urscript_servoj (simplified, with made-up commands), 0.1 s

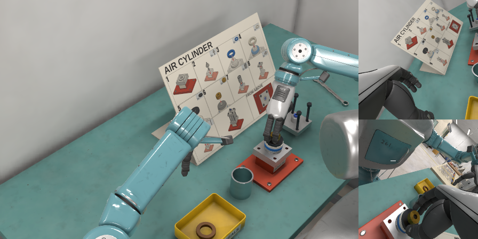R joints 111 34 -79 84 126 -87 -63, 515 -103 127, 0 0 -100, -47 88 0, 33, tips 15 23 124, 24 70 125, 6 71 125. L joints 116 54 -72 120 79 -86 50, 526 189 172, 0 0 -100, -96 28 0, 57, tips 15 -10 124, 21 -83 126, 4 -83 125. Torso joints 152. Base. Camera -159 616 1005, 64 -40 -66, -52 -85 0
right: servoj([1.9400, 0.5847, -1.3854, 1.4734, 2.2035, -1.5174, -1.1001])
right: rq_move(169)
right: set_thumb([0.015, 0.023, 0.124])
right: set_index([0.024, 0.070, 0.125])
right: set_middle([0.006, 0.071, 0.125])
left: servoj([2.0238, 0.9444, -1.2603, 2.1016, 1.3817, -1.4925, 0.8733])
left: rq_move(102)
left: set_thumb([0.015, -0.010, 0.124])
left: set_index([0.021, -0.083, 0.126])
left: set_middle([0.004, -0.083, 0.125])
set_torso([0.152])
set_base([0.000, 0.000, 0.0000])

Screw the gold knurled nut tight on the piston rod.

right: servoj([1.9407, 0.4194, -1.3799, 1.2596, 2.2401, -1.8009, -1.4737])
right: rq_move(193)
right: set_thumb([0.015, 0.028, 0.124])
right: set_index([0.024, 0.066, 0.125])
right: set_middle([0.006, 0.066, 0.125])
left: servoj([2.0254, 0.9444, -1.2591, 2.1018, 1.3837, -1.4935, 0.8737])
left: rq_move(101)
